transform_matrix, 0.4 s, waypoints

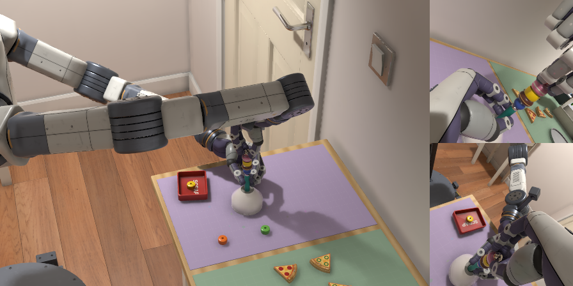R 598 -266 966, 0 0 -100, -41 91 0, 13, tips 15 33 124, 24 60 126, 6 61 125, -10 40 66, -21 39 59. L 602 -262 876, -20 -96 -21, -98 20 -1, 6, tips 16 -35 125, 25 -55 126, 7 -57 125, -10 -43 56, -22 -42 51. Camera 179 -1392 1973, 23 74 -63, 95 -30 -1
right matrix: -0.910 -0.415 -0.004 0.598 -0.415 0.910 0.001 -0.266 0.003 0.003 -1.000 0.966; gripper: 0.013; thumb: 0.015 0.033 0.124; index: 0.024 0.060 0.126; middle: 0.006 0.061 0.125; ring: -0.010 0.040 0.066; little: -0.021 0.039 0.059
left matrix: -0.047 -0.979 -0.196 0.602 -0.202 0.201 -0.958 -0.262 0.978 -0.005 -0.207 0.876; gripper: 0.006; thumb: 0.016 -0.035 0.125; index: 0.025 -0.055 0.126; middle: 0.007 -0.057 0.125; ring: -0.010 -0.043 0.056; little: -0.022 -0.042 0.051

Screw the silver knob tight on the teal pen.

right matrix: -0.991 0.133 -0.001 0.597 0.133 0.991 -0.004 -0.267 0.001 -0.004 -1.000 0.966; gripper: 0.000; thumb: 0.015 0.035 0.124; index: 0.024 0.052 0.126; middle: 0.006 0.055 0.125; ring: -0.010 0.041 0.065
left matrix: -0.047 -0.979 -0.196 0.602 -0.202 0.201 -0.958 -0.263 0.978 -0.006 -0.207 0.876; gripper: 0.000; thumb: 0.018 -0.053 0.119; index: 0.022 -0.044 0.121; middle: 0.006 -0.050 0.122; ring: -0.011 -0.043 0.056
